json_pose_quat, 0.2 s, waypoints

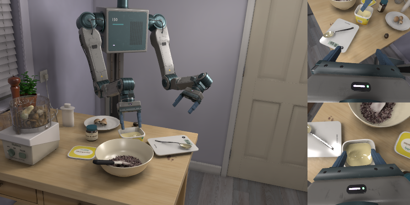R 665 -200 100, 49 -6 -87, -12 -99 0, 76. L 633 116 142, 13 -75 -64, -99 -17 0, 110. Camera 1822 -745 691, -82 47 -34, 48 88 5
{"right": {"position": [0.665, -0.200, 0.100], "rotation": [0.017, 0.965, -0.057, 0.257], "gripper": 0.076}, "left": {"position": [0.633, 0.116, 0.142], "rotation": [0.271, 0.694, -0.584, 0.323], "gripper": 0.110}}

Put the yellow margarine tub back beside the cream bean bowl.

{"right": {"position": [0.665, -0.200, 0.077]}, "left": {"position": [0.633, 0.117, 0.142]}}
